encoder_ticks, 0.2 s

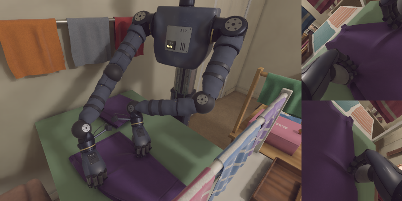R joints 50 5 -48 28 76 -48 -73, 645 -69 824, 7 -2 -100, 36 93 0, 0, tips 14 58 115, 21 51 123, 3 54 123, -12 60 122, -28 62 109. L joints 43 0 -90 71 16 -100 135, 460 -11 824, 6 -4 -100, -55 -83 0, 4, tips 15 -39 123, 22 -58 125, 4 -58 125, -13 -59 122, -28 -59 109. Torso joints 844. Base. Camera 878 284 1441, -74 -41 -53, -50 87 3
2617,2102,1501,2363,2918,1499,1218,0,14,58,115,21,51,123,3,54,123,-12,60,122,-28,62,109,2541,2049,1024,2859,2229,910,3588,4,15,-39,123,22,-58,125,4,-58,125,-13,-59,122,-28,-59,109,844,0,0,2048

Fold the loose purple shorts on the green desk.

2617,2107,1499,2375,2915,1495,1228,17,15,30,124,21,64,125,4,63,126,-12,64,122,-28,65,109,2544,2048,1028,2862,2231,905,3585,23,15,-27,125,21,-63,125,4,-64,126,-12,-64,122,-28,-66,109,844,0,0,2048
